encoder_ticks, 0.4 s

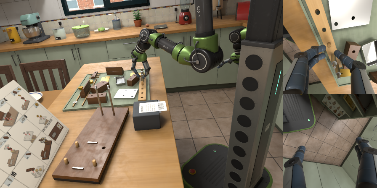R joints 3 -53 126 0 -88 0, 151 -224 856, 42 -2 -91, 91 -4 42, 126, tips 0 -75 146, 12 74 147, -12 74 147. L joints 0 -14 120 -17 -69 -155, 427 253 940, 0 1 -100, 91 42 0, 21, tips 0 20 146, 12 -19 147, -12 -18 146. Torso joints 738. Base. Camera -422 892 1386, 71 -52 -47, -63 -76 -11
2078,1448,3482,2048,1041,2050,126,0,-75,146,12,74,147,-12,74,147,2051,1885,3415,1856,1259,287,21,0,20,146,12,-19,147,-12,-18,146,738,0,0,2048

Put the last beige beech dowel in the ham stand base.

2077,1448,3482,2048,1042,2051,126,0,-75,146,12,74,147,-12,74,147,2049,1878,3396,1852,1284,298,21,0,20,146,12,-19,147,-12,-18,146,737,0,0,2048
